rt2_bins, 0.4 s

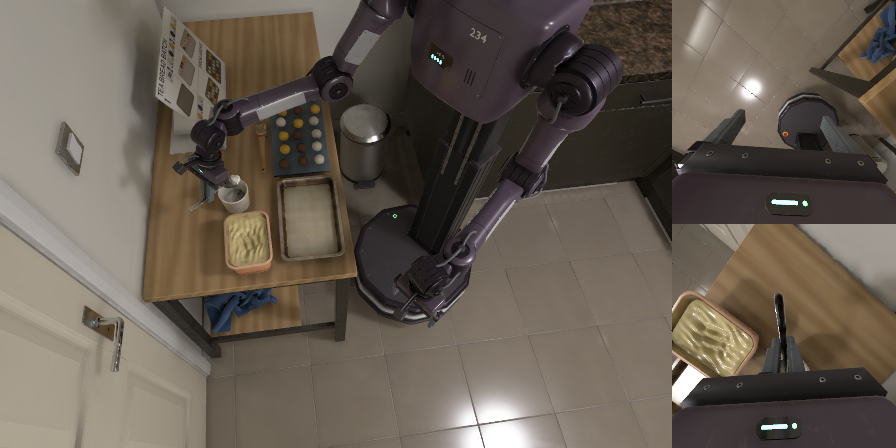R 618 -378 946, 31 5 -95, 15 -99 0, 9. L 423 240 926, 0 0 -100, 0 -100 0, 110. Base. Camera 824 370 2014, -34 -35 -87, -73 68 1

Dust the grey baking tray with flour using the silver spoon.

0 126 136 130 128 126 131 255 128 128 128 128 128 128 0 128 128 128
